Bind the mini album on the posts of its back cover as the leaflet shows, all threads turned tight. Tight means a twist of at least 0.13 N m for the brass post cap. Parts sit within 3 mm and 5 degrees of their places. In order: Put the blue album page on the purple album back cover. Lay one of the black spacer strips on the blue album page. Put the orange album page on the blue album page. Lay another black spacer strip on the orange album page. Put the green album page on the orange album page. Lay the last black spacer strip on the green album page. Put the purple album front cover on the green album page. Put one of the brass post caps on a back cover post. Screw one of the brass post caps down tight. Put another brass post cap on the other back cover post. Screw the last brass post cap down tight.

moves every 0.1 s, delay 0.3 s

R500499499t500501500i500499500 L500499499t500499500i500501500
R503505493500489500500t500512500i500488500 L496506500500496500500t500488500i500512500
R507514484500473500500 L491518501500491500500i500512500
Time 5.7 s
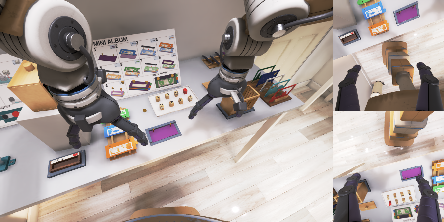C550 R541593323500600500400500494126t500426646i500574647e584499297 L472577291500600500600500506126t500575646i500426647e421488280

R510521478500460500500t500511499i500489499 L486531504500485500500t500489500i500511500
R511524475500454500500t500507499i500490499 L482540506500480500500t500493500i500511500
R511525474500453500500t500506500i500489500 L479545506501478500500t500494500i500511500
R512525473500451500500t500505500i500488500e510515506 L478547506501477500500t500495500i500511500
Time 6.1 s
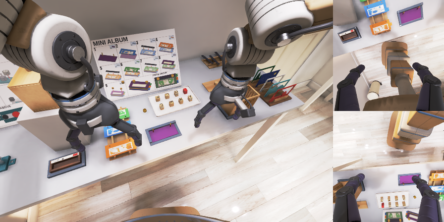C550 R543597319500600500405500469109t500437646i500563647e586499297 L470583291500600500599500514110t500564646i500437647e420491282

R510521476500457500500t500506500i500488500 L478546506501477500500t500494500i500511500
R509517480500465500500t500507500i500488500 L478547506501477500500t500493500i500511500e488534513
R506512487500476500500t500508500i500488500e506513505 L478546506501477500500t500492500i500510500
R504507491500486500500t500508500i500488500e507514505 L479545506501477500500t500492500i500504500
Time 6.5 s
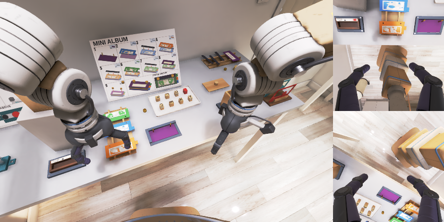C550 R548608309500600500445500416089t500444646i500550647e590504299 L462602294500600499589500545090t500556646i500449647e415503290

R501502495500493500500t500508500i500488500e504509503 L483536505501482500500t500492500i500504500
Rt500508500i500488500 L488524503501488500500t500492500
R500499499t500508500i500488500 L493513501501493500500t500501499i500506499
Rt500511500i500488500 L497506500501496500500t500490499i500521496
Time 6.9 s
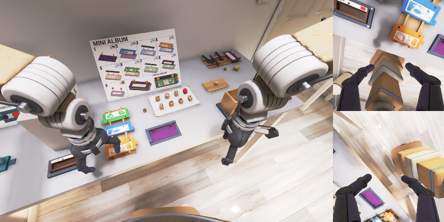C550 R550613304500600500473500404066t500454646i500536647e592509301 L453621297500600499570500571071t500547646i500459647e410517294

Rt500512500i500495500 L499503500t500495499i500507499
Rt500512500i500495500 Lt500497500i500495501
Rt500512500 L500499499500500500500
Rt500503499i500494498
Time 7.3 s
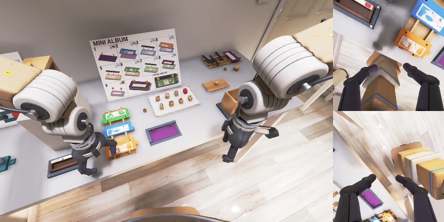C550 R550613304500600500475500403041t500465646i500522647e593509301 L450627298500600500563500577052t500539646i500471645e408523295

Rt500511496i500481493
Rt500504499i500495498
R500498498t500512497i500486495
Rt500499502i500510504 L500497498
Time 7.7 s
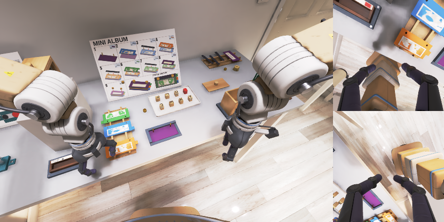C550 R550613304500600500474500403025t500476646i500517646e593509301 L450627298500600500563500578060t500539646i500462647e408524295

R500498498t500498502
hold
hold
hold
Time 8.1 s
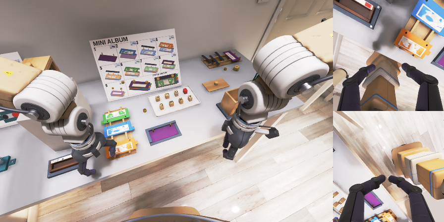C550 R550613304500600500474500403010t500484644i500510644e593509301 L450627298500600500563500578061t500539646i500462647e408524295

B502497504
B508490513
L501499499 B517481526
B525472539
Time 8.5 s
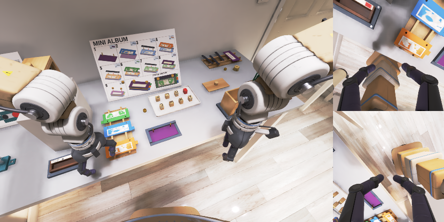C550 R550613304500600500474500403021t500481646i500518647e593509301 L450627298500600500563500578061t500539646i500462647e408523295

B532464550
B538458559
B542454565
B543453568
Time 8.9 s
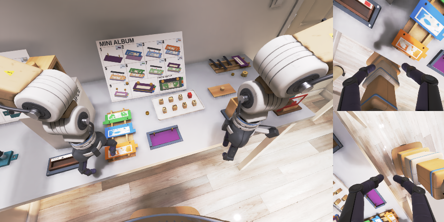C550 R551613304500600500474500403021t500481646i500518647e593510298 L451627299500600500563500578061t500539646i500462647e408524296

B543453567
B541456563
B538459558
B530466547
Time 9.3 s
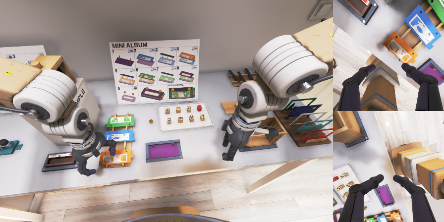C550 R550613304500600500474500403021t500481646i500518647e592509297 L450627298500600500563500578061t500539646i500462647e406524295

B523473536
B514484522
B507493511
hold
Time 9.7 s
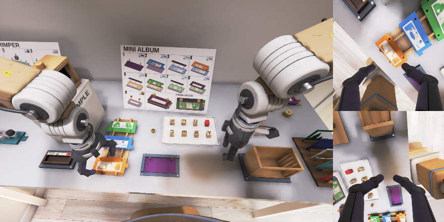C550 R550613303500600500474500403021t500481646i500518647e591509298 L450627298500600500563500578061t500539646i500462647e406523294

hold
hold
hold
hold
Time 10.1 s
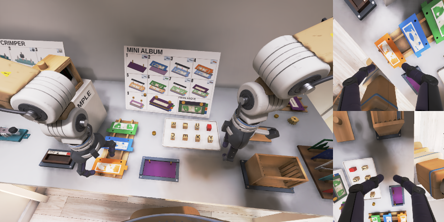C550 R550613303500600500475500403021t500481646i500518647e592509301 L450627298500600500563500578061t500539646i500462647e407523295

hold
hold
L501498509500494500500
L503498520500488500500
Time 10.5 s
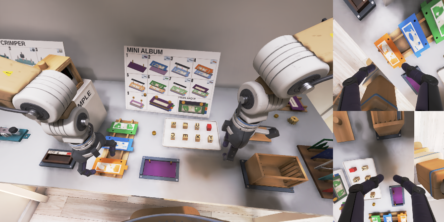C550 R550613304500600500474500403021t500481646i500518647e593509301 L450627298500600500563500578061t500539646i500462647e408524295

L505497527500485500500
L505497528500484500500
L505497528501483500500
L504497528501483500500
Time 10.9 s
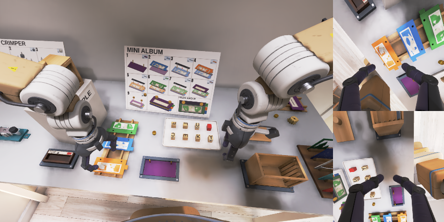C550 R550613304500600500474500403021t500481646i500518647e593509301 L451626304500600500554500584061t500539646i500462647e408524295

L504497528500484500500
L504497527500484500500
L504498522501487500500
L503498517501489500500
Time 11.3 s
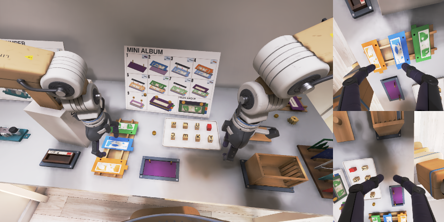C550 R550613304500600500474500403021t500481646i500518647e593509301 L453626316500600500533500594061t500539646i500462647e412525297

L502498510501493500500
L500498505501496500500
hold
L500499500
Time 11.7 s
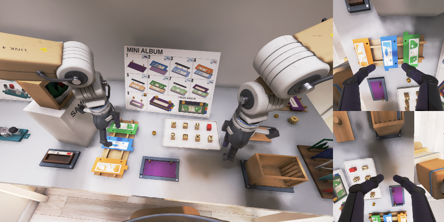C550 R550613304500600500474500403021t500481646i500518647e593509301 L454625325500600499515501599061t500539646i500462647e416527298

L500499499
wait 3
L498509499
L496521499500499500500
L495531498
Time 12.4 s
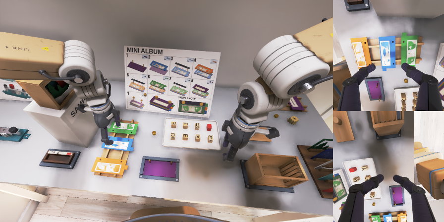C550 R550613304500600500474500403021t500481646i500518647e593509301 L454625326500600500513500599061t500539646i500462647e417527298

L494533498
L495527498501499500500e504516502
L497517499e504510502
L499508499
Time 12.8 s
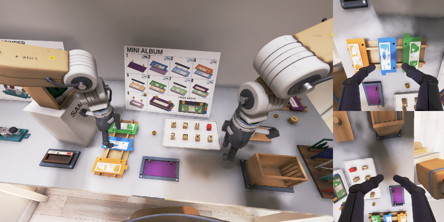C550 R550613304500600500474500403021t500481646i500518647e593509301 L453633326500600499512500599061t500539646i500461647e417532299

L499504499
hold
hold
hold
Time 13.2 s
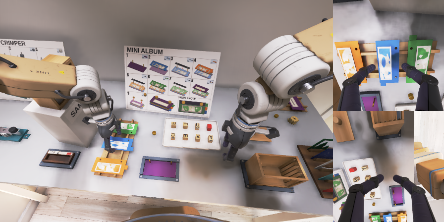C550 R550613303500600500474500403021t500481646i500518647e593509301 L452642326500600500512500599061t500539646i500461647e418537299

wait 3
L500500498
L501502498
L501503498
L500504499
L499504499
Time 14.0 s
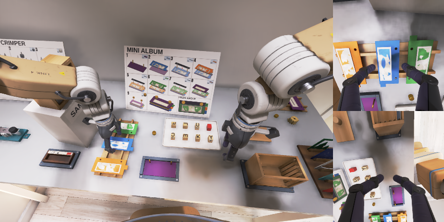C550 R550613304500600500474500403021t500481646i500518647e593509301 L452642326500600500512500599061t500539646i500461647e418538299

L500504499
L500503499500500500500
hold
hold
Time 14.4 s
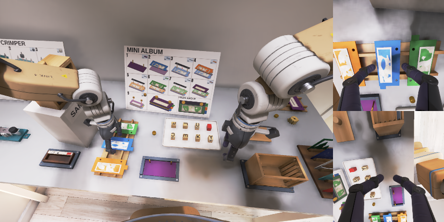C550 R550613304500600500474500403021t500481646i500518647e593509301 L452644326500600500511500599061t500539646i500461647e418539299

Lt500495500i500505500
hold
Lt500495500i500505500
Lt500499500i500505500
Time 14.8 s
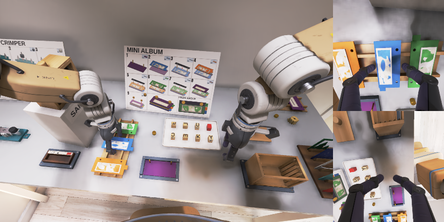C550 R550613304500600500474500403021t500481646i500518647e593509301 L452646326500600500511500599061t500539646i500462647e419540300

Lt500497500i500505499
Lt500495499i500507498
hold
Lt500494499i500507499
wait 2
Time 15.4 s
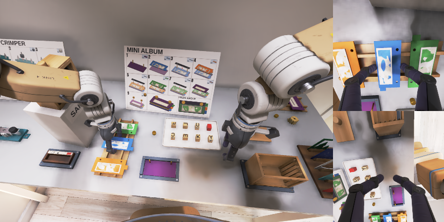C550 R550613304500600500474500403021t500481646i500518647e593509301 L452646326500600500511500599053t500535646i500466647e419540300

L501487498
L503476496
L513475489
L525483481
